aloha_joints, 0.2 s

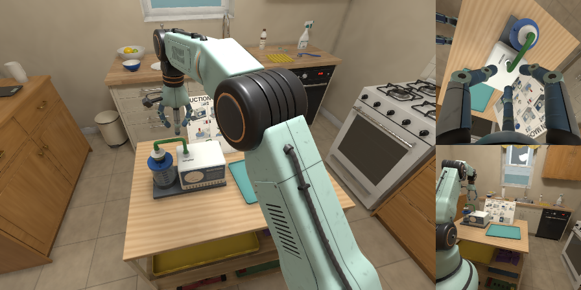R joints -10 34 55 4 85 16, 591 122 313, -1 9 -100, 99 -12 -2, 45, tips 0 -30 146, 26 15 147, -26 15 146. Torso joints 305. Base. Camera 48 180 704, 69 -27 -67, -36 -93 0
[-0.170, 0.599, 0.967, 0.076, 1.478, 0.284, 0.31, 0.000, -0.030, 0.146, 0.026, 0.015, 0.147, -0.026, 0.015, 0.146, 0.305, 0.000, 0.000, 0.000]

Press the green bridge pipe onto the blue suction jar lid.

[-0.168, 0.494, 1.104, 0.076, 1.448, 0.280, 0.32, 0.000, -0.031, 0.146, 0.027, 0.016, 0.147, -0.026, 0.015, 0.147, 0.305, 0.000, 0.000, 0.000]
